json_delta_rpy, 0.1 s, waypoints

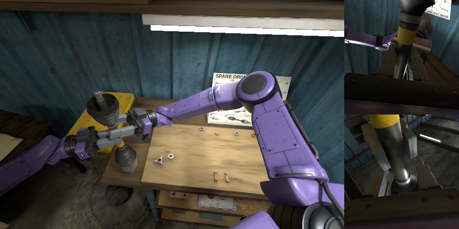R 489 21 341, -18 93 30, -98 -19 -1, 50. L 491 11 290, -16 -99 1, 99 -16 1, 25. Base. Head -23 45. Camera 125 -32 713, 65 -28 -71, -40 -92 0

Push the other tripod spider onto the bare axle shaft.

{"right": {"position": {"x": 4.7, "y": -24.4, "z": 0.5}, "rotation": {"roll": -0.7, "pitch": -0.1, "yaw": -0.2}}, "left": {"position": {"x": -0.3, "y": -1.0, "z": -0.8}, "rotation": {"roll": 0.1, "pitch": 0.1, "yaw": -0.2}, "grip": 0.15}, "base": {"forward": 0.2, "left": 0.0, "turn_left": 0.0}, "head": {"pan": 0.9, "tilt": 0.0}}
